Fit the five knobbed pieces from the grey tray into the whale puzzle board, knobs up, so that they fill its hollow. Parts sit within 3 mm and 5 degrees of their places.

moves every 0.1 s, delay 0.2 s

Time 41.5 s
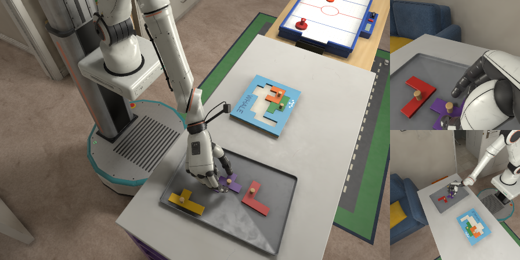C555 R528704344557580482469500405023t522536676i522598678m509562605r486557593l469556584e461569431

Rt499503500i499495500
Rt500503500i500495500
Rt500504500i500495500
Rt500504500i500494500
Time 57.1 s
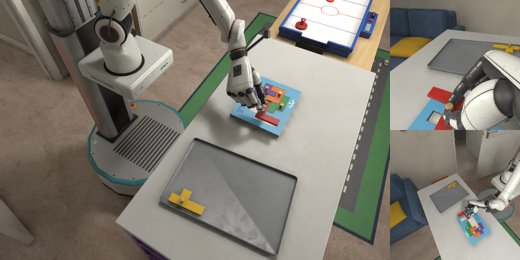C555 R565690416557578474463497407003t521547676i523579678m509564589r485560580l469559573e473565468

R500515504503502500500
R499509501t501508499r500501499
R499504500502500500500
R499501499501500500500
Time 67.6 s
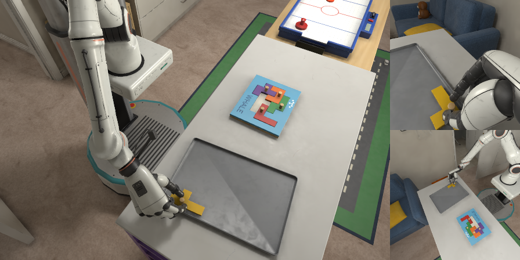C555 R491704327555582515526500403005t522548677i522586679m509561606r486557594l470556585e434574412

Rt500503499i500496499m500500499
Rt501506497i501493497m500500496r500500497l501500497
Rt501508497i501492497m500499495r500500496l501501496
Rt501510497i502491497m500500495r500500496
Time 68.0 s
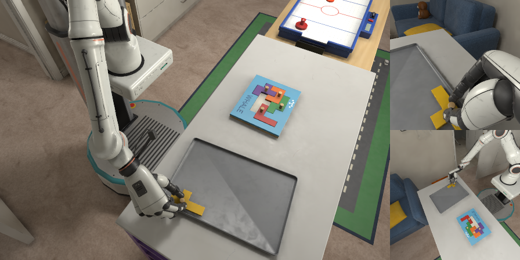C555 R491704327555582515526500403001t521550677i522583679m509562604r486557593l470556584e434574412

Ri501492498m500500495r500500496l501501496
R500498501t501509498m500500496r500500496
R500492501m500500496r500500496l500501497
R500484503499502499500m500500496r499501496l500501497
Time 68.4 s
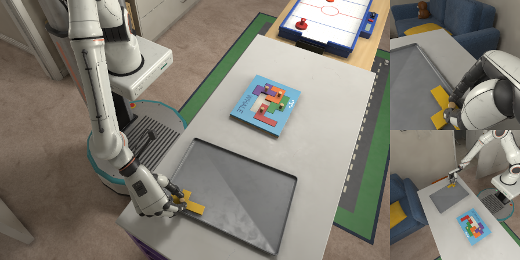C555 R491704327555582515526500403001t521550676i523582678m509562599r486557588l470557579e434574412

R504475508500505500500
R510470515501507501500m500500496r500501496l500501497
R520472527503511504500m500500496r500501496l500501497
R529479539505514507500
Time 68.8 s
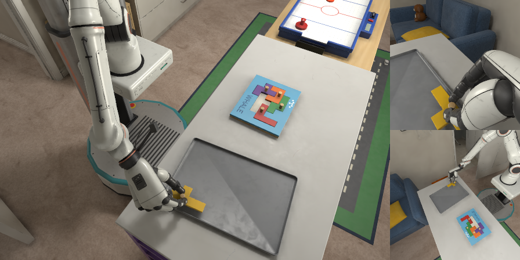C555 R493695330556582511519500402001t521550677i522582679m509562594r486558583l469558575e435567421

R533487545506514509500m500501497r499502498l500501498
R534492547505513509500
R535495548504513509500
R535499548503513509500m500501499r500502499
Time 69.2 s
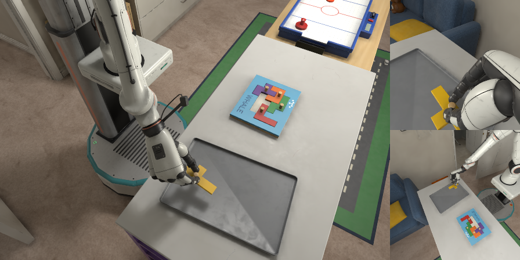C555 R504689345550586507500508400001t521550677i522582679m509563590r486559580l469559573e439559437

R535501548502513508500
R533501547501513507500
R533500547501513506500
R533500545500513505500
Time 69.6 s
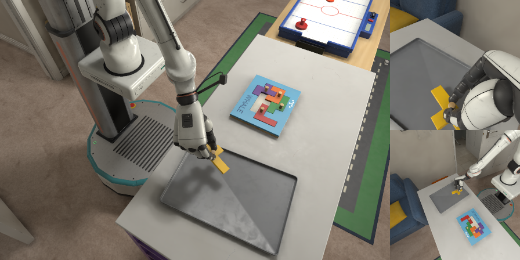C555 R518687365540592500477510403002t521550677i522582679m509564589r486561579l469560572e443556451

R533500546499514504500
R533500547497515504500
R534500547496516504500
R534501546495517502500
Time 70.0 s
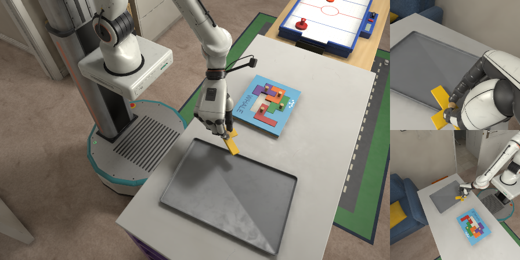C555 R533687386531594488453504412002t521550677i522582679m509564589r486561579l469560572e455558457

R532501545495518501500
R532501546494520500500
R533501547493522498500
R532502546493523496500
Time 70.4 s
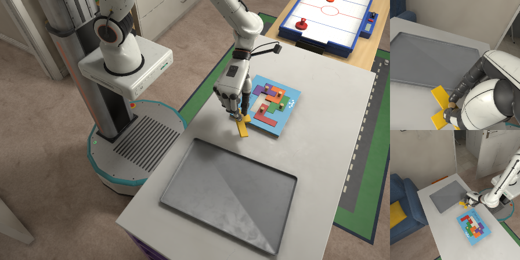C555 R545687403523594473432495427002t521550677i522582679m509564589r486561579l469560572e468563461

R532502546493524495500
R531504545494525494500
R530508543495526492500
R528513539495524491500
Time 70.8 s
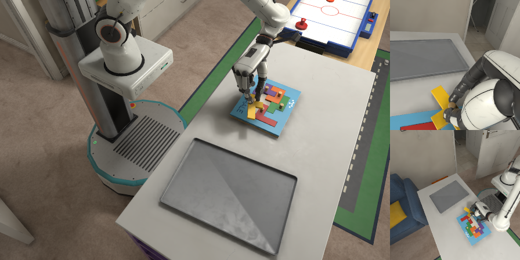C555 R560687424513587453408492461002t521550677i522582679m509564589r486561579l469560572e493581470

R520518529496518492500
R513522520497511494500
R507520509498504497500
R502516503499499499500
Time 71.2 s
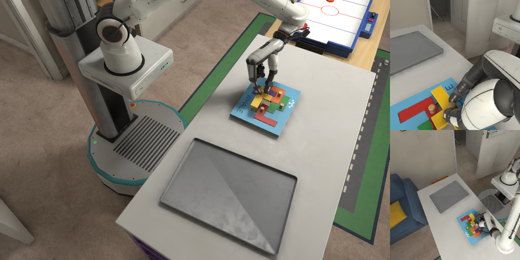C555 R569694437506583444401500489002t521550677i522582679m509564589r486561579l469560572e505599475

R500509500
R499505500500499499500
hold
R499500499500499500500
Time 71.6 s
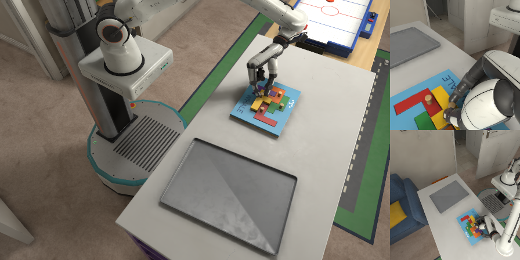C555 R570699438507582443401500489002t521550677i522582679m509564589r486561579l469560572e507602476

hold
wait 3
R498499499
hold
R498499499
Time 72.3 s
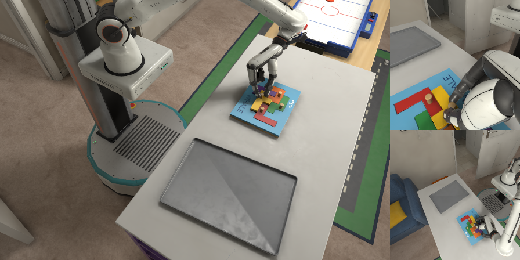C555 R570699438507582443401500488002t521550677i522582679m509564589r486561579l469560572e507602476

hold
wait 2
R499499501
R499500502499501499500
R499501502499502498500
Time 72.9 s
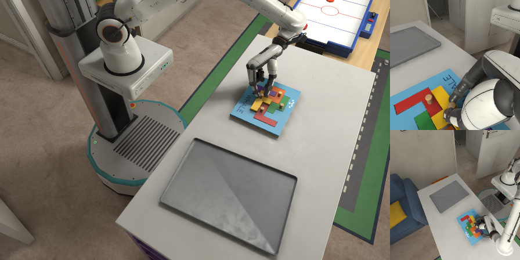C555 R570699438507582443401500488002t521550677i522582679m509564589r486561579l469560572e507602476

R499501501500501499500
R499502500
R499503500
R499504500
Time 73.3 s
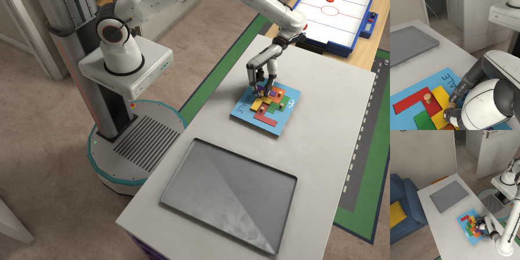C555 R570700439507581442401501490002t521550677i522582679m509564589r486561579l469560572e507602476

R499504500
R498503500
R498502500
R499501500
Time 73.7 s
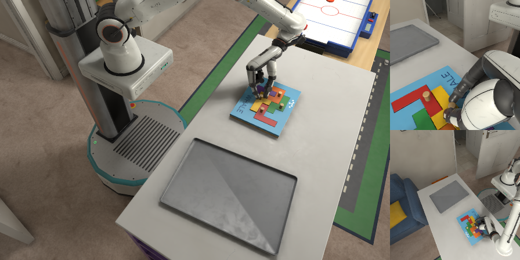C555 R570702439507581442401501490002t521550677i522582679m509564589r486561579l469560572e508604476

hold
hold
Rt502506498i501494498
R499498500t500502499i500498499
R499497500t500499500i500501500
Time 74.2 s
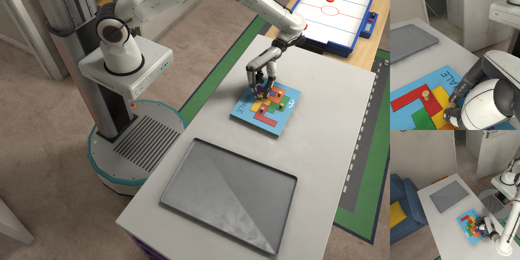C555 R570703439507581442401501489002t521550677i522582679m509564589r486561579l469560572e508604476

Rt500499500
R498497499t500498500i500502500
R498497499t500498500i499503500
R499494500t500495500i499506500m500499502r500499502l500499502
